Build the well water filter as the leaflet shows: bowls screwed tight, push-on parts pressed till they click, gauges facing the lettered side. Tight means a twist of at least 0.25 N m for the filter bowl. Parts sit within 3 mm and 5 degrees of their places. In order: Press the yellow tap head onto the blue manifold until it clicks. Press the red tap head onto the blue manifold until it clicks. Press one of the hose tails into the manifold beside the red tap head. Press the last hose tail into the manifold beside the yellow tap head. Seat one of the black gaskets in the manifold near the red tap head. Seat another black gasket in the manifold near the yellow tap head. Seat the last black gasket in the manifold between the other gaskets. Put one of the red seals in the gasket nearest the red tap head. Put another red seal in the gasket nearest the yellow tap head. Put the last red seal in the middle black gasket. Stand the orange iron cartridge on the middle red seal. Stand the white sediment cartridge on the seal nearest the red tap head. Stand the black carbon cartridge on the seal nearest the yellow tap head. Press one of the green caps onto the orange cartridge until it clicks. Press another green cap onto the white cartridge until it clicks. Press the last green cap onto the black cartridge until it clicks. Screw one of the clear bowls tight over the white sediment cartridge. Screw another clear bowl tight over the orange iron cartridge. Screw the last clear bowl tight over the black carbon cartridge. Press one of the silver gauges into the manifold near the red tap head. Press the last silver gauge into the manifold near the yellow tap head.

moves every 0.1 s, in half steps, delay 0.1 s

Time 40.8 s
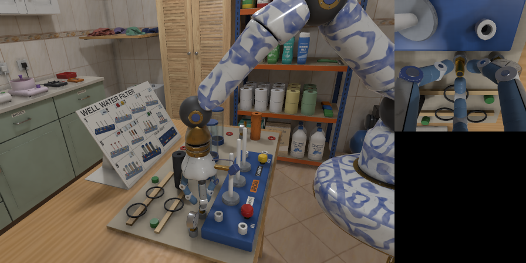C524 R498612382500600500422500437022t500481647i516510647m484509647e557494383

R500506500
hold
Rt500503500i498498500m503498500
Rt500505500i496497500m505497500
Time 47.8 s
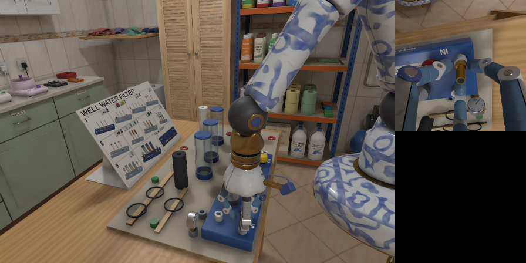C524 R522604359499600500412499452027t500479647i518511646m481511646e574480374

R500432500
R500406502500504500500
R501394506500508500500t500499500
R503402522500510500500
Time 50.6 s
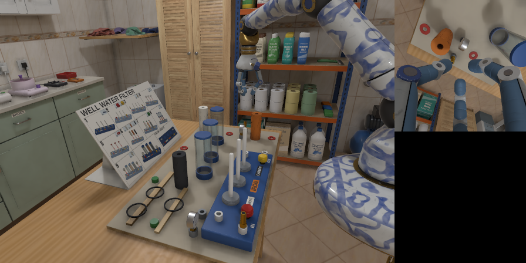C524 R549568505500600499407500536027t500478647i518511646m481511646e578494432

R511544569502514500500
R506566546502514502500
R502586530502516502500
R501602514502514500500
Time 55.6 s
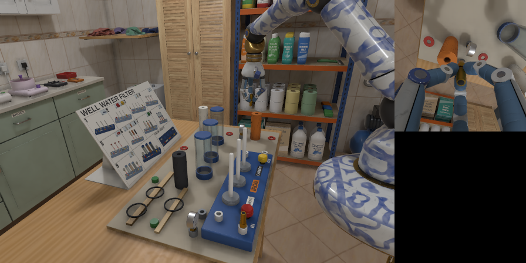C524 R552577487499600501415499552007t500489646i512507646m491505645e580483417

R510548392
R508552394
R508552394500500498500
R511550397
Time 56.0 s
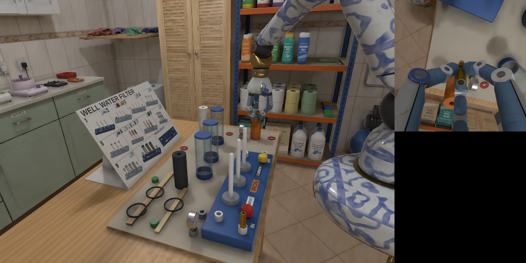C524 R554587467499600501415499552007t500489646i512507646m491505645e584477406

R510546404
R506538423
R504528444
R504514471
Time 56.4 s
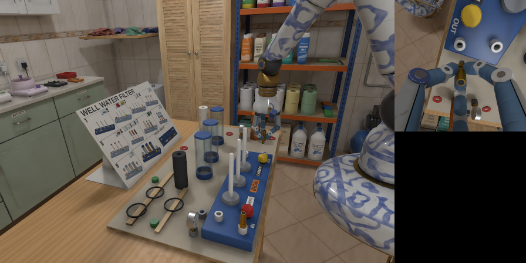C524 R555597448500600501415499552007t500489646i512507646m491505645e586475400

hold
R500500500
Rt500518490i478485484m520487485
R500500500498500498500
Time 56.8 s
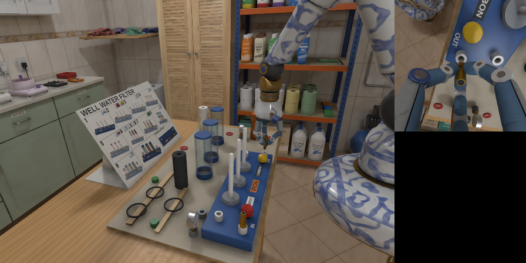C524 R556598445500600500415500552007t500489646i512507646m491505645e586475400

R498504500495500497500
R498510502493500497500
R499512504493500497500
R501512504493500497500
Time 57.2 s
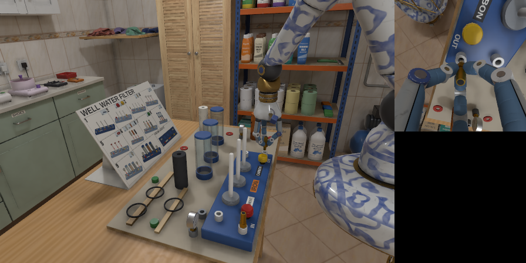C524 R556599446502600497415503552007t500489646i512506646m492505645e583477403

R500514502
R500514500500500498500
R500508500
R500502500
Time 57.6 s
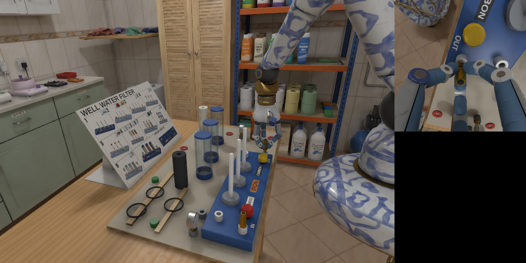C524 R556602446504600494415506552007t500489646i512506646m492505645e581478404

hold
hold
R500508500
R500516500
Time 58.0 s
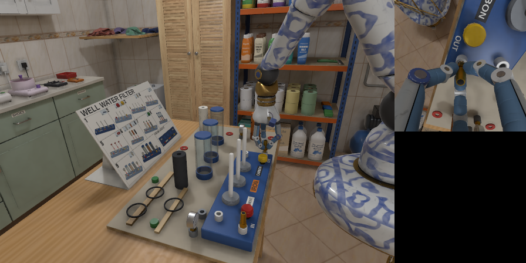C524 R556603446503600495415506552007t500489646i512506646m492505645e580479405

R500520500
R500520500
R500524498
R500530498t500519489i478488485m521488485
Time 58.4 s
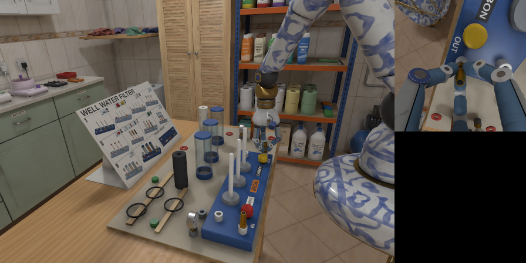C524 R556605446503600495415505552006t500489646i511506645m492505645e579480406

R500530498
hold
hold
R500510498
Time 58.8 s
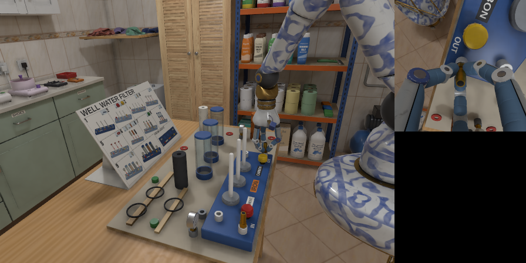C524 R556605446503600495415505552007t500490645i511506645m491505645e579480406

R500494498
R500492500
hold
hold
Rt500510495i488493493m511493493
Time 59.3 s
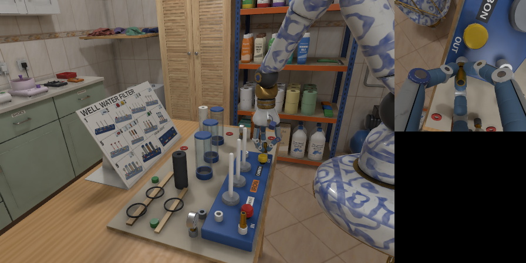C524 R556605446504600495415506552007t500489646i512507645m491506645e579480405

Rt500500499i499500500m501500500
Rt500499500i501500500m499500500
Rt500499500i501501500m499501500
R500496498t500499499i501501499m499501499
Rt500498499i502501499m499501499
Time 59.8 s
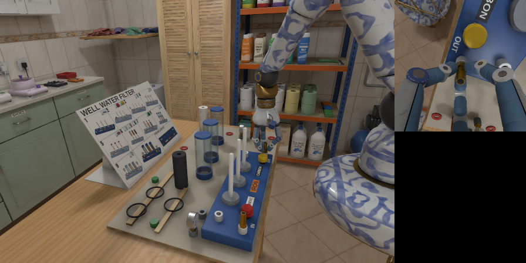C524 R556604446503600495415506552012t500487647i514508646m489507646e580479405

Rt500492500i506503500m494504500
Rm492504500
Ri503502501m493503501
Rm497501501
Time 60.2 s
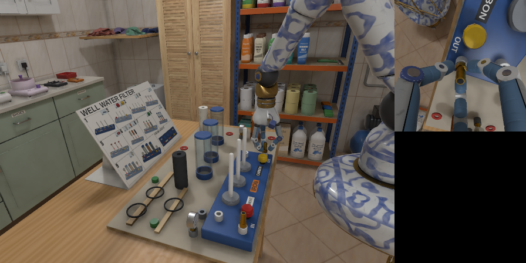C524 R556604446503600495415506552025t500480647i518510646m483510646e580479405

hold
hold
R500470500
R498436500500498500500t500497500i502501500m498501500
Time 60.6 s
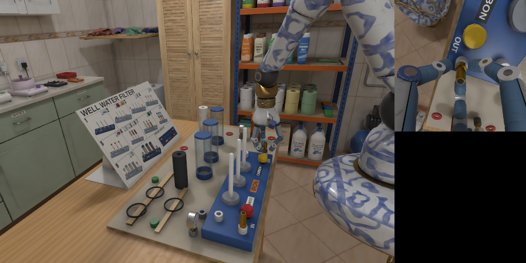C524 R555599446503600495415506552027t500479647i518511646m482511647e581478404

R493410495504488499500t500492500i507504500m493504500
R483398489508476498500t500487500i512507500m488507500
R467398478511466496500t500483500i515509500m485509500
R454410469515458493500t500482500i517509500m483510500
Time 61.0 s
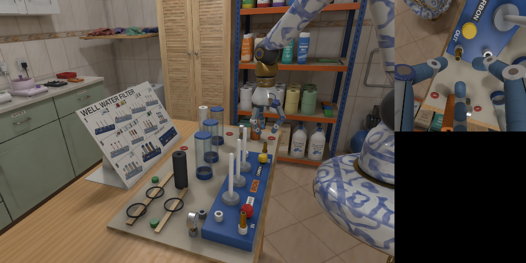C524 R552581443505600501408504538050t500466647i528517647m472516647e594471395

R436426458514454491500m488507500
R423444447514454489500
R409462440516452486500i503502500
R402478435516450486500
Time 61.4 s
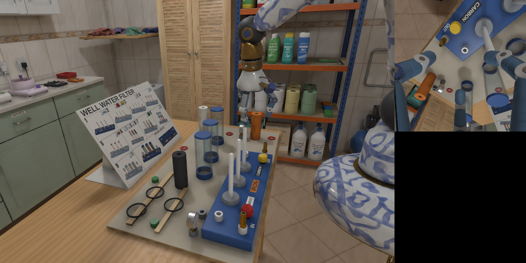C524 R536567433510598515401509505076t500454647i540523646m460523647e594470389

R399494431513450485500e434526467
R401506431513452483500
R401514429512452481500
R402520433512452479500
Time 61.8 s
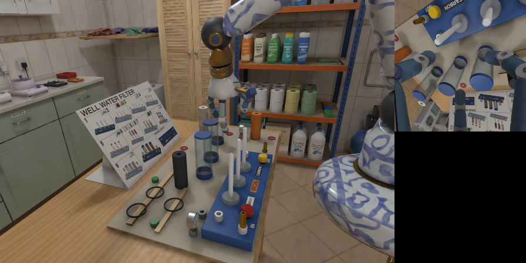C524 R515567418515594529407524470077t500454647i540523647m460523647e578478382

R404530435512452479500
R406542434511454477500
R411554439511454475500
R418566444511454475500
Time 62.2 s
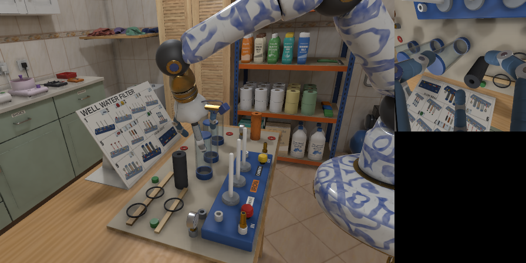C524 R494576405520588543429543444077t500454647i540523647m460523647e558494375

R428580450511456473500
R440594460510458471500
R457602472508462472500
R473604481507468476500
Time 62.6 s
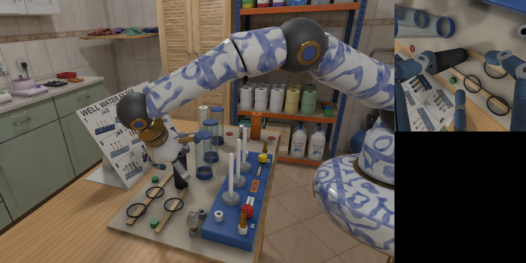C524 R481595396523580556461560430077t500454647i540523647m460523647e543519368

R485588489505480485500
R493564497501490494500
R498534502
R500510502500498502500
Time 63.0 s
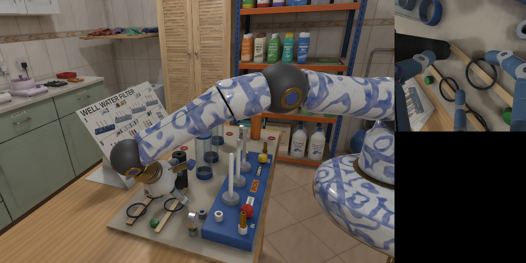C524 R479609395524577560473564428077t500454647i540523647m460523647e539532367

hold
hold
R500512500
R500526500
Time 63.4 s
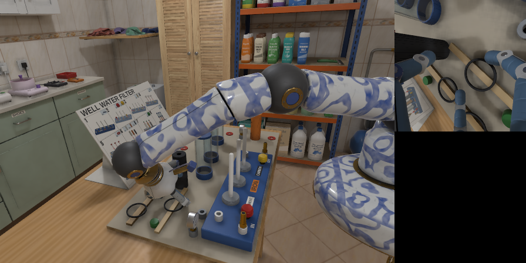C524 R479610395523577560473564429077t500454647i540523647m460523647e539532366

R500530500
R500526500
R500514500
hold
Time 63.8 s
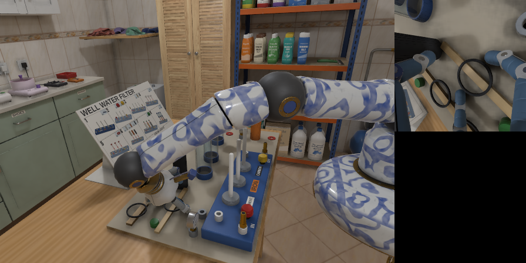C524 R479615394523577560472564429076t500454647i540523647m460522647e538535366

hold
Rt500503500i498499500m503499500
Rt500505500i496498500m505498500
Rt500505500
Rt500505500i496498500m505498500
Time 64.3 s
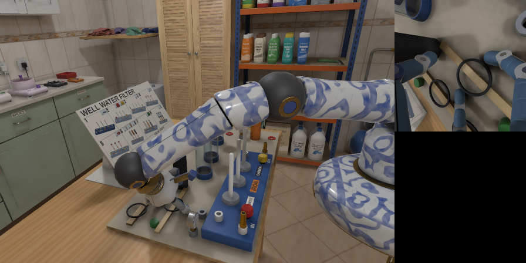C524 R479615394523577560472564428069t500458647i538521647m463521647e538535366

Rt500504500i496498500m504498500
Rt500502499
Rt500501499m503499499
Rt500503499i496498499m504498499
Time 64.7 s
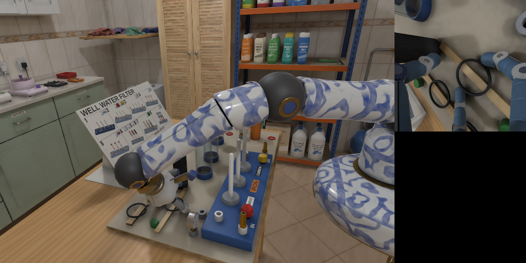C524 R479615394523577560472564428063t500461646i535520647m466519646e538535366

Rt500503500i496498499m504498499
hold
Rt500502500i497498500m503499500
Rt500498501i500500501m499501501
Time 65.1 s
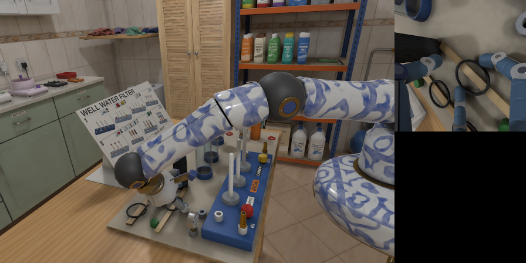C524 R479615394523577560472564428057t500464646i533518646m469518646e538535366

Rm498502501
hold
R500482500i500501500
R502452500500498498500
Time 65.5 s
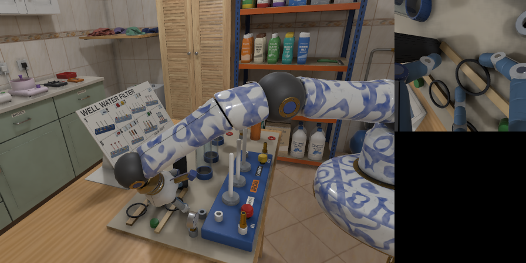C524 R479612394523577560473564428061t500462647i534519647m466519647e539534366

R510424500499494494500m501500500
R520406498498488490500
R534402497497484488500
R546404494497484486500i498499500
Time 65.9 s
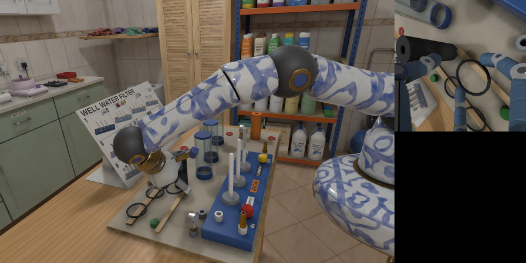C524 R483595394522576561482564426062t500462647i534520647m466519647e544518366

R556408492497484484500i498499499m502499499
R564414493499484484500
R570418493499484484500
R574422492499484484500i498500500
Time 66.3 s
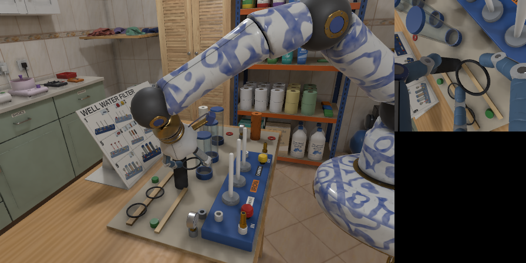C524 R499574392522575562501564423060t500462647i533519646m467519646e556498367

R574430492499484484500
R574442492497486484500
R564464493497490488500m501500500
R546490494500494492500
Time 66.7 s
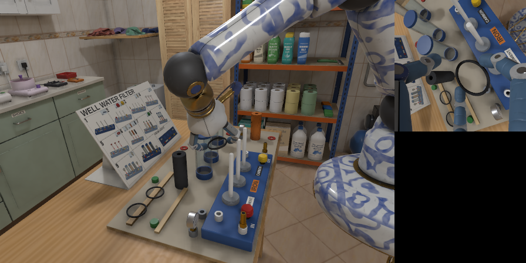C524 R512564391522574563514562423060t500462647i532519647m467519646e570484369

R528520496i499500500
R512550497500500498500e489510486
R504570499500500498500
R502582500
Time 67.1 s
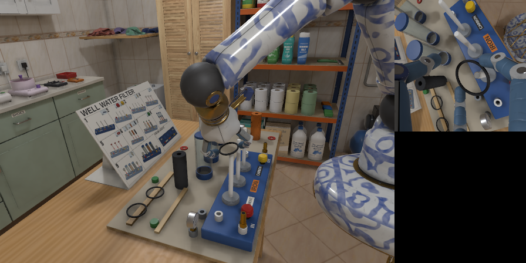C524 R516574390523574564516562423060t500462647i533519647m467519646e569486366

R500586502
R500586502m501501500
R502580500
R502570500m502500500
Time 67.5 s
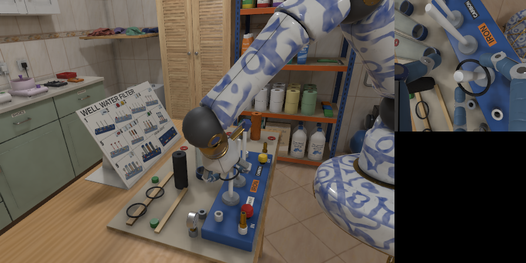C524 R516593391523573564516562423061t500462647i533519647m466519647e561494364

R500546500
R500520500m503500500
Rm504499500
hold
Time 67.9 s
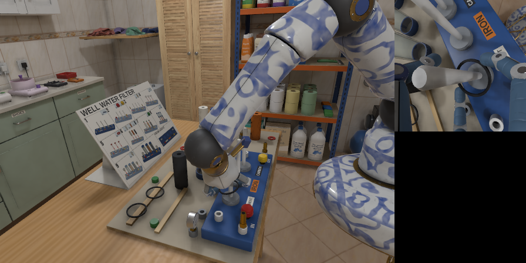C524 R516599391523574564516562423063t500462647i535519647m465520647e558497363

Ri496499499m505499499
R502506500m506499499
R504520501i495499499
R504528501m506499499
R502524500i494499499m507499499
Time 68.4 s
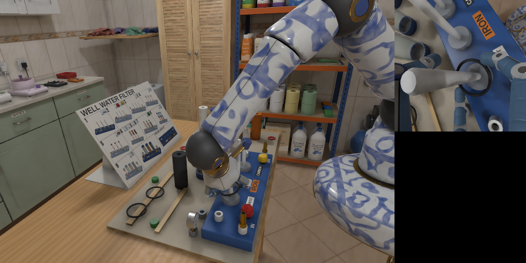C524 R517602391523574564516562423063t500462647i535519647m465519647e557498362

R502516500
Ri493499499
Rm507499499
Ri492499499m508498499
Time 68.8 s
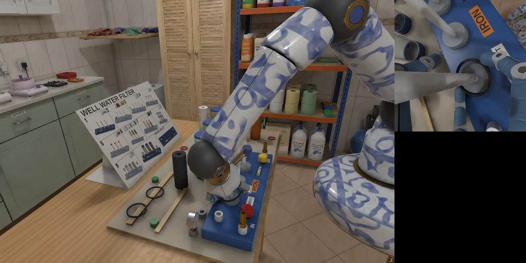C524 R517605391523574564516562423063t500462647i535519647m465519647e556499362

hold
Rt500494500i497502499m503502499
Rt500491500i501505500m499504499
Ri502505499m498505498
Ri502504500m497504499
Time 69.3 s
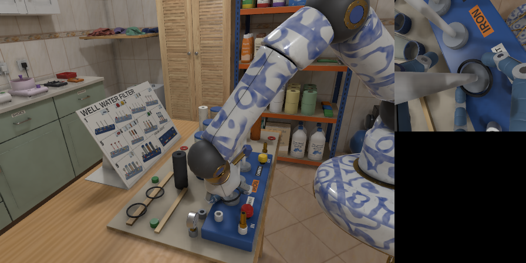C524 R517605391523574564516562423071t500455647i537523647m464522646e556499362

Ri502502499m497503499
Ri503500500m496502500
Rm496502500
Rm495502501
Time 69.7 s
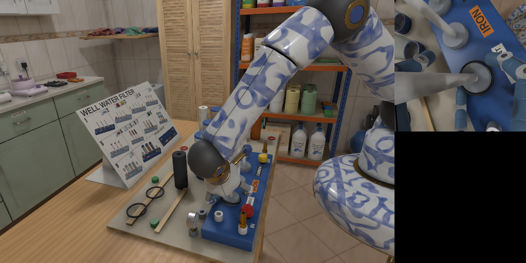C524 R517605391523574564516562423076t500453647i539524646m462523645e556499362

Rm495502501
Ri501500500m495502501
Rm495502501
R500484500m495503501
R498452500m494503501
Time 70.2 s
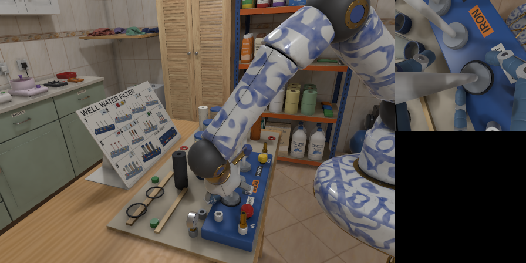C524 R517603390523574564516562423079t500453647i540524646m459524646e557498362

R500418500500500502500m500500501
R500390500499498506500i500499500m502498500
R498382500499498506500m503498500
R493390504501498506500
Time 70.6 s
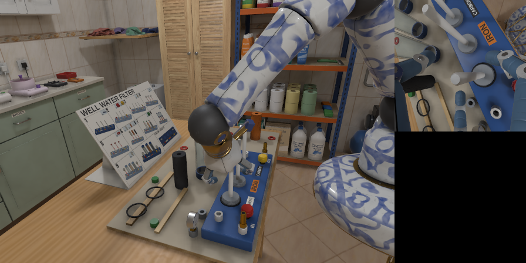C524 R516579391518575563515562423078t500453647i540523646m459524647e568487366

R481414508501498506500
R468442511501498506500
R448476517501498506500
R427508524501498506500
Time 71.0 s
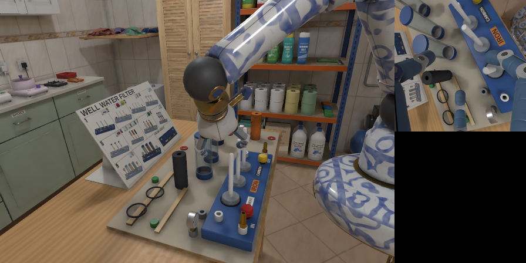C524 R509568393514576563513562423078t500453647i540523646m459524647e571484369

R413530531502498508500
R401548535501496512500e438558495
R393558537501494512500
R393560535501494512500
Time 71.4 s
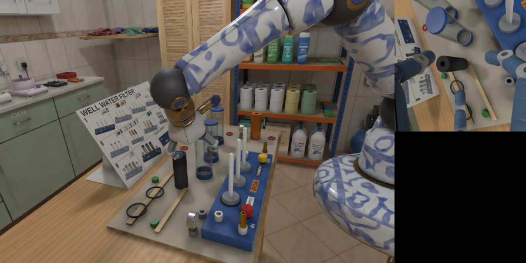C524 R488577400508576564510563423078t500453647i540523646m459524647e557497369

R397564536499494515500
R403570533499494515500
R418580528501494512500
R437592522501494512500
